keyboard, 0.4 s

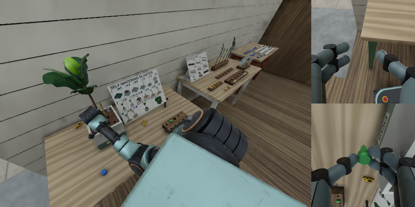R -276 630 372, 12 98 15, -75 -1 66, 14, tips 0 -16 145, 12 15 146, -12 16 147. L -349 646 -138, -60 63 49, 69 11 71, 42, tips 0 30 146, 12 -29 147, -12 -29 146. Base. Head -56 43. Camera 1601, 0 69 73, 100 0 0

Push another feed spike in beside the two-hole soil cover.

R> a71 r54 s7 i1 q9 l1 x14
